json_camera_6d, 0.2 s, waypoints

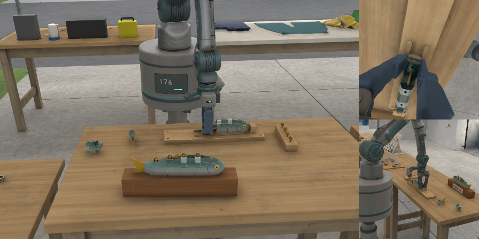R 99 26 1300, 2 90 44, -4 -44 90, 29. Base. Camera 631, -2 -90 -44
{"arm": {"position": [0.099, 0.026, 1.300], "rotation": [-0.999, 0.040, -0.030, -0.045, -0.436, 0.899], "gripper": 0.029}, "base": [0.000, 0.000, 0.000]}

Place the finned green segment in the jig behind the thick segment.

{"arm": {"position": [0.108, 0.027, 1.301], "rotation": [-0.999, 0.039, -0.032, -0.046, -0.440, 0.897], "gripper": 0.023}, "base": [0.000, 0.000, 0.000]}
